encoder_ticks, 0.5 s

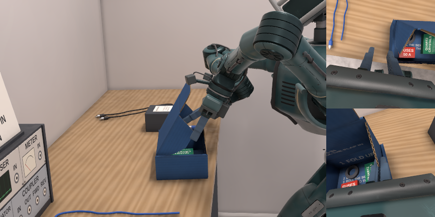R joints 90 39 -104 144 -158 101 109, 419 -122 113, 86 -2 -51, -5 -100 -4, 2. L joints 138 38 -124 135 -95 64 82, 395 141 153, 48 1 -88, -16 -98 -10, 32. Torso joints 294. Base. Camera 419 1414 595, 5 -96 -28, -100 -4 -5
3072,2487,868,3687,253,3197,3286,2,3618,2486,632,3585,972,2780,2984,32,294,0,0,2048

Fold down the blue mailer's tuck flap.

3071,2490,869,3685,258,3192,3286,0,3542,2490,790,3268,1303,2991,2183,35,295,0,0,2048
